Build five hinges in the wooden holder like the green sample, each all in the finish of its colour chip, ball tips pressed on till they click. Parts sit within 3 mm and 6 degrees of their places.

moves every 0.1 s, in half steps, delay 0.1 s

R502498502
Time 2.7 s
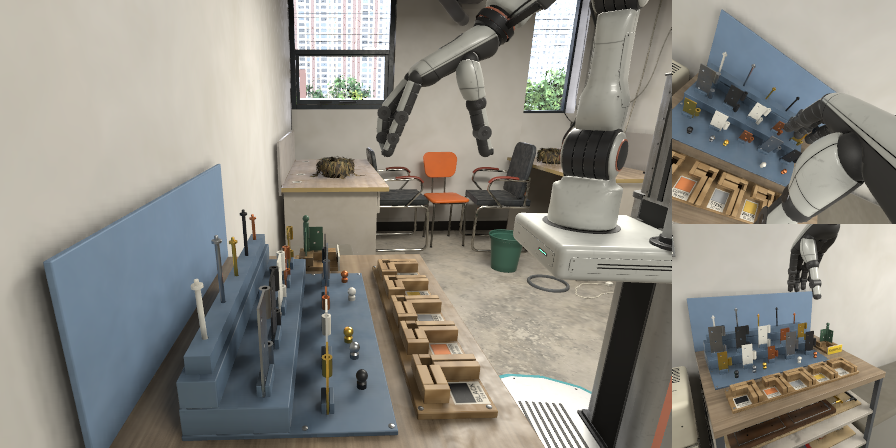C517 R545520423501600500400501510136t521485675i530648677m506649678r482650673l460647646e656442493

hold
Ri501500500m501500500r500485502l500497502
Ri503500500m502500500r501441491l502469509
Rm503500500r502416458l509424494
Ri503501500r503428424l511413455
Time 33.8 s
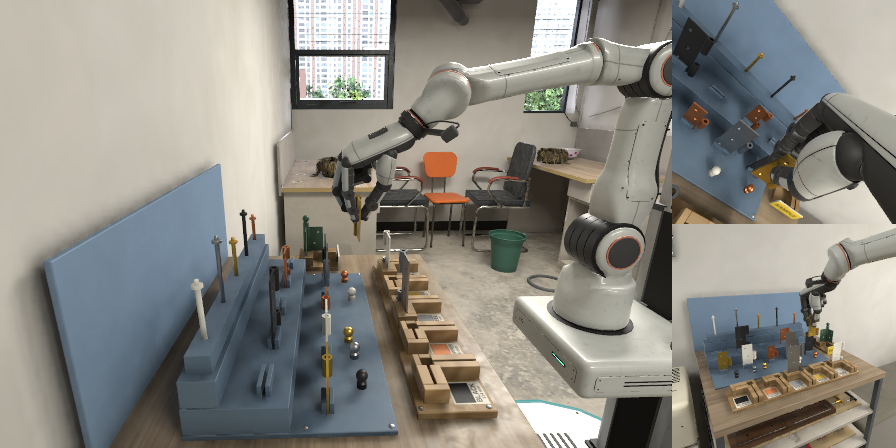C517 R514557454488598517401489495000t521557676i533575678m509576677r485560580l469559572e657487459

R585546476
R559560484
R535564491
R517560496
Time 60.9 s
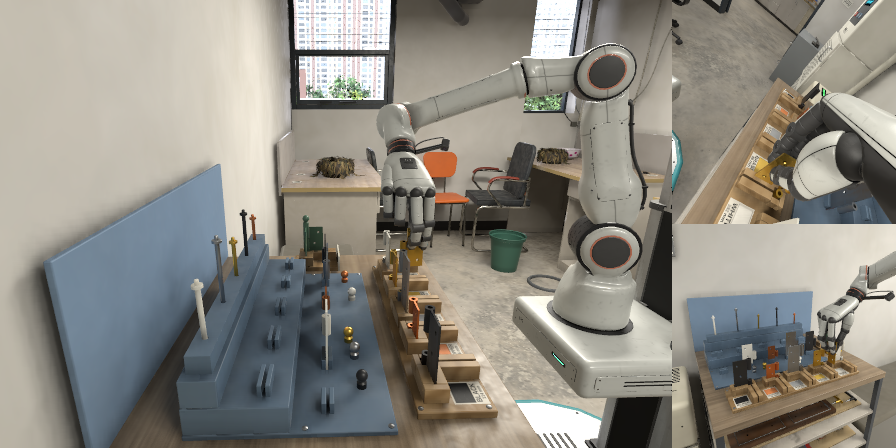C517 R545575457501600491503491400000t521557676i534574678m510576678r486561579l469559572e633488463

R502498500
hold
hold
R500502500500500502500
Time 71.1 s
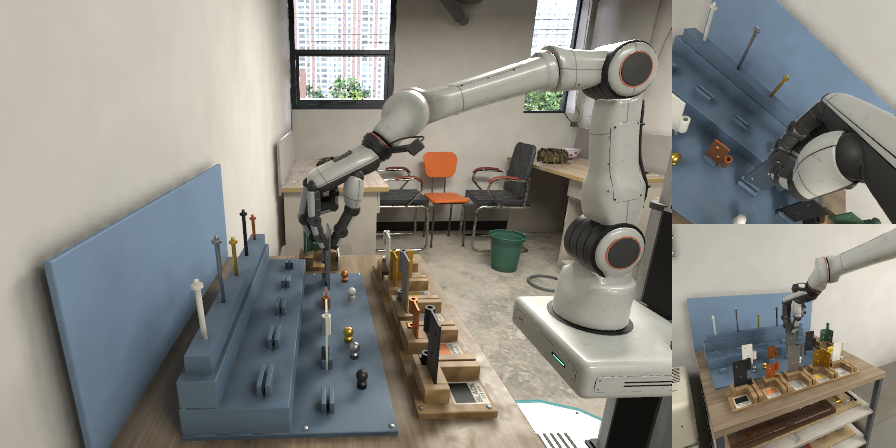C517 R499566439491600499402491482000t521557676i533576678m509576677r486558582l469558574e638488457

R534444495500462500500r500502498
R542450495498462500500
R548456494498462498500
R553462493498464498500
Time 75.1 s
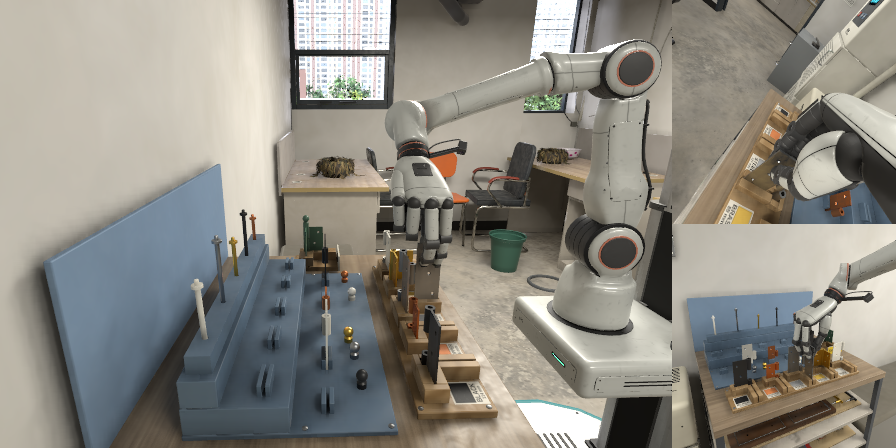C517 R547573431500600492503492400000t521557676i533576678m509576677r486560580l469559572e641487459

R502508502
R502508502
R500510500
R500510500
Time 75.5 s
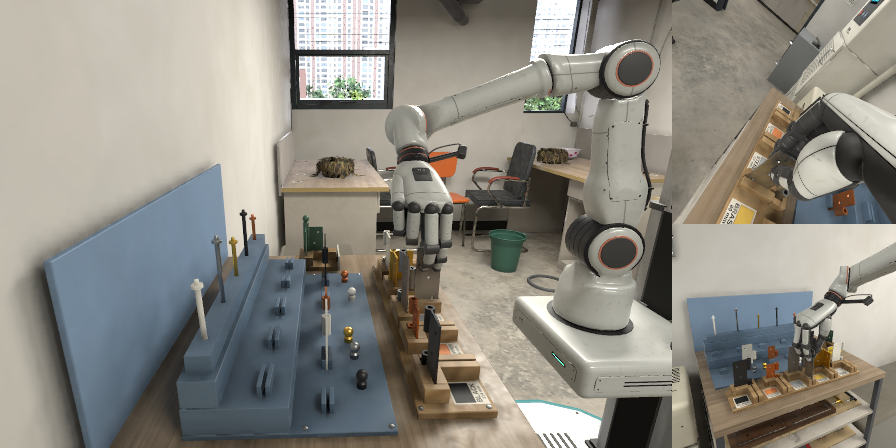C517 R547576431500600492503492400000t521557676i533576678m509576677r485561579l469559572e640487459

R502508500
R502506500
hold
hold
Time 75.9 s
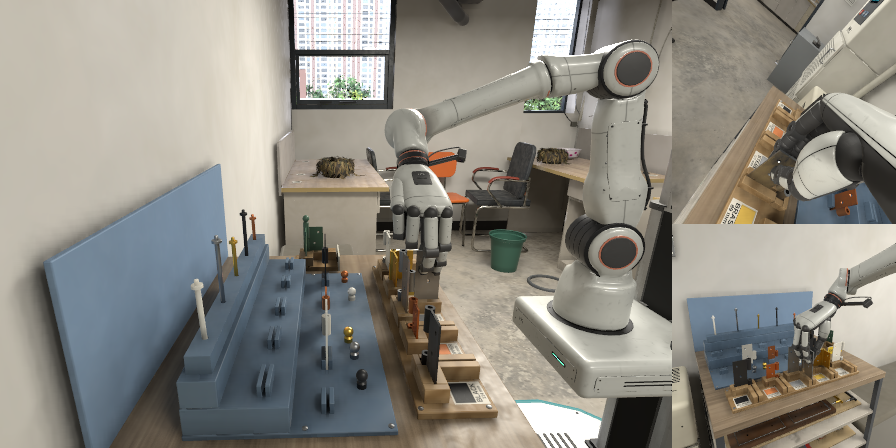C517 R547577431500600492503492400000t521557676i533576678m509576677r485561579l469559572e640487459

hold
R502502500499500504500
R502500500498500508500
R500500500500500508500
R498500502
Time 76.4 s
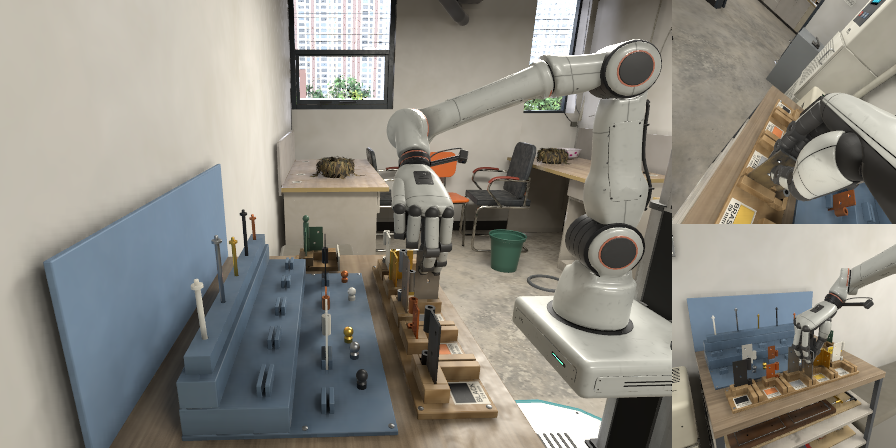C517 R547577431497600491503491400000t521557676i533576678m509576677r485561579l469559572e641487459

R494500501
R492500500
R492500500
R491500502500500502500
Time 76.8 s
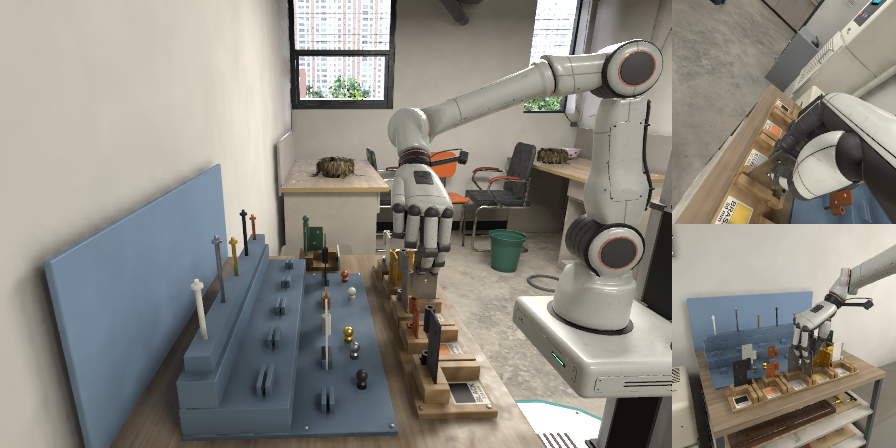C517 R546577431496600492503492400000t521557676i533576678m509576677r485561579l469559572e641487459

R489500502
R490500500
R492500500
R494500501
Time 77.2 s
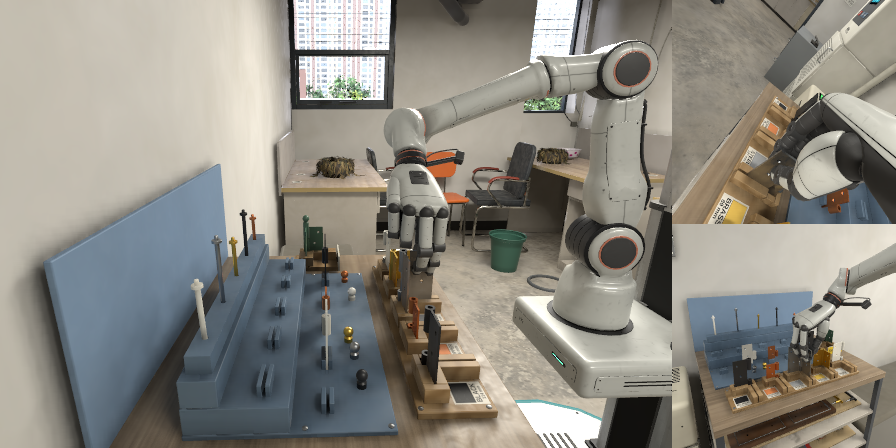C517 R544577431496600491503492400000t521557676i533576678m509576677r485561579l469559572e639487459

R496500501
hold
hold
hold
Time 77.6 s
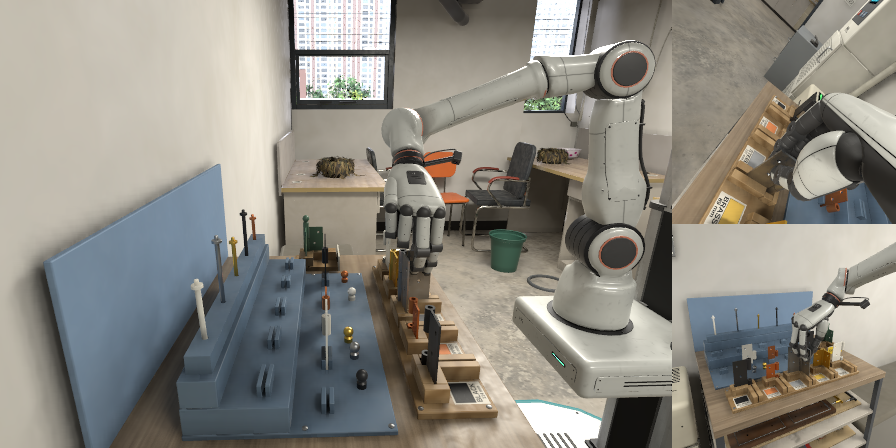C517 R542577431495600491503492400000t521557676i533576678m509576677r485561579l469559572e638488459

Rt501510497i499495498m500495498
Rt501500500i500499500m500499500
Rt500499500i500501500m500501500
Rt500499500i500502500m500502500
Rt500499500i500502500m500503500
R500494500t500498500i500503500m500503500
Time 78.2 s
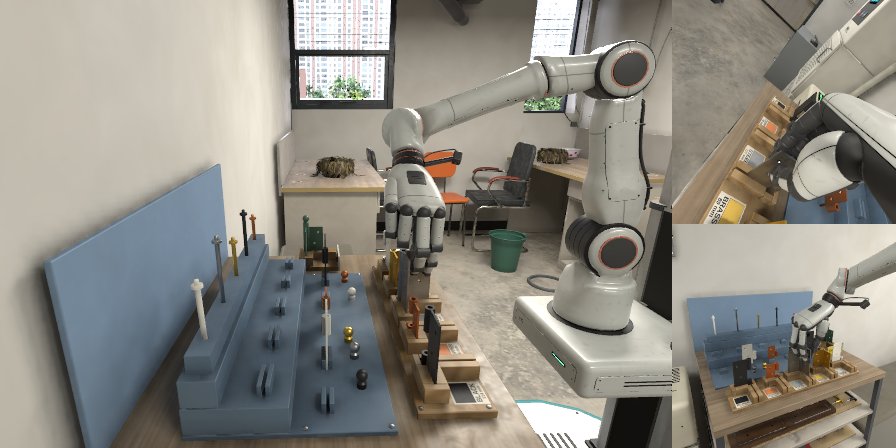C517 R542577431495600491503492400001t521555676i534577678m509578678r485561579l469559572e638488459

R502472500t500491500i500508500m500508500r500498505l501498504
R502448500l500498504
R500432500500506500500t500494500r500498510l501497508
R496432499500514500500r500499507l501498506
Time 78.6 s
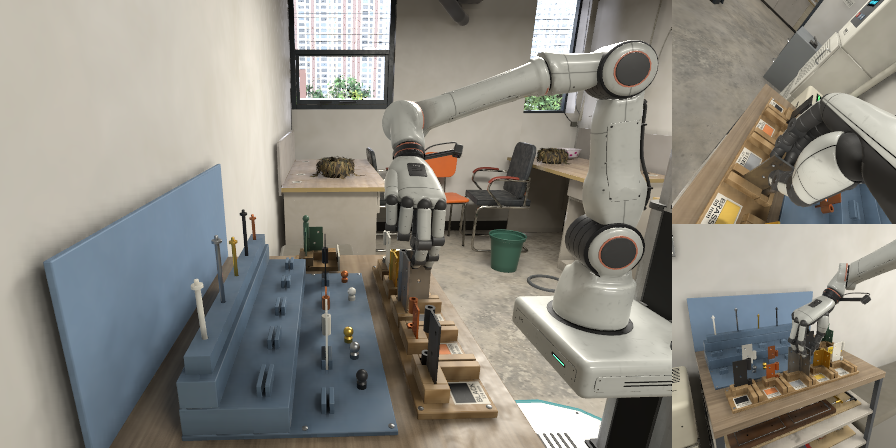C517 R542571431495599491503491400015t521548676i534584678m509585678r486559583l469557575e640487459

R485448495498524500500i500501500r500500505l501500505
R472470490498532500500r500500503l501500502
R462490488498536498500r500500503l500500503
R460500487498536500500
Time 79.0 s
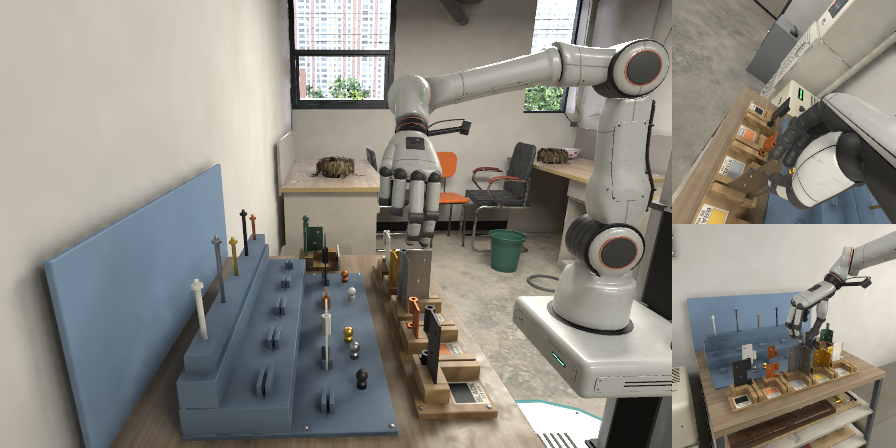C517 R540561430494599492490491401019t521546676i534586678m509587678r486558590l469556581e644487458

R458504485498536502500r500499502l500500502
R458504485499536504500l501500501
R458506485499536504500r500499501
R458506485499536504500
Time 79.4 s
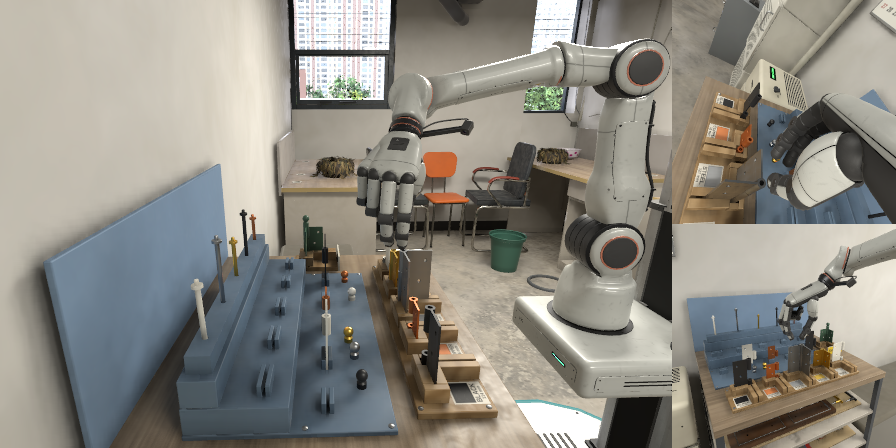C517 R531561427495600493464491407019t521546676i534587678m509587678r486557593l469556584e644487458

R458506487500536502500
R458504485500536502500
R458504485499536504500
R458506485499536504500
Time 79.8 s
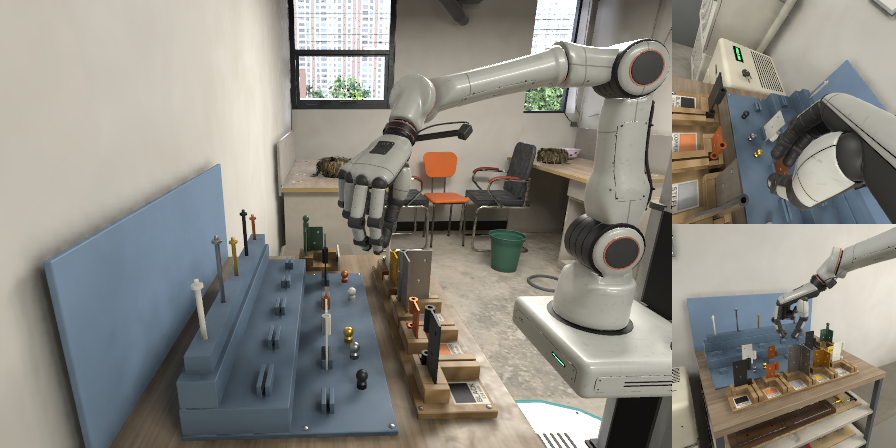C517 R521562424494600495440492420019t521546676i534587678m509587678r486557594l470556585e643487458

R458506485497536503500
R458506485497536503500
R458506485500536502500
R458508485500536502500
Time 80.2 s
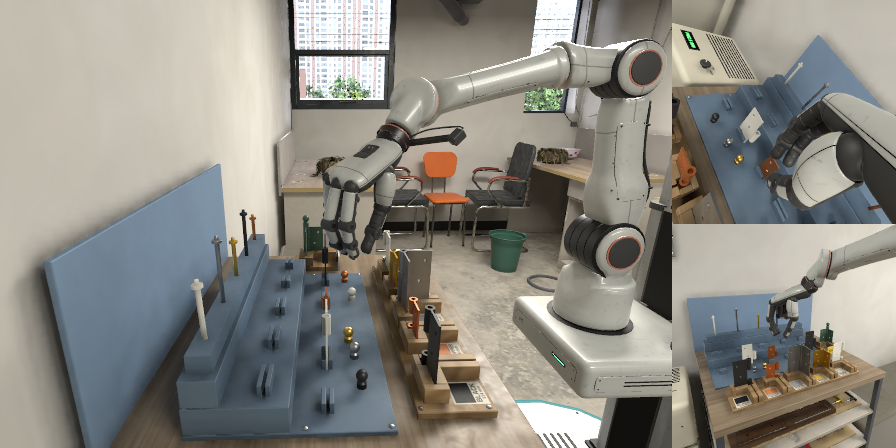C517 R511564420493600495419491442019t521546676i534587678m509587678r486557594l470556585e641487457

R460512485499536504500
R462520488500536502500
R468528487500536502500
R476536489502536502500
